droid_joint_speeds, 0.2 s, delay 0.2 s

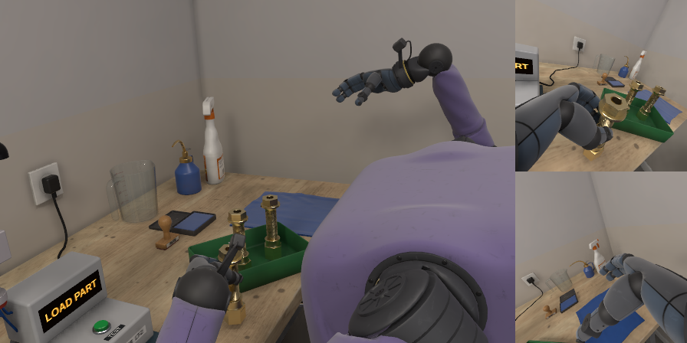R joints -20 68 96 134 93 -91 92, 334 -439 318, 63 57 -53, 67 -74 -1, 83, tips 17 -11 104, 26 92 107, 7 92 107. L joints 59 51 -53 138 55 -48 90, 413 47 106, -17 -82 -54, -98 21 0, 17, tips 16 -24 105, 26 -56 106, 7 -56 106. Torso joints 272. Camera 39 660 532, 42 -85 -32, -90 -43 -6

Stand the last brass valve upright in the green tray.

[0.00, 0.00, 0.00, 0.00, 0.00, 0.00, 0.00, 0.00, 0.000, 0.000, 0.000, 0.000, 0.000, 0.000, 0.000, 0.000, 0.000, 0.38, -0.52, -0.06, -0.43, 0.06, -0.27, 0.02, 0.98, 0.009, 0.001, -0.005, 0.000, 0.000, 0.000, 0.000, 0.000, 0.000, 0.000]
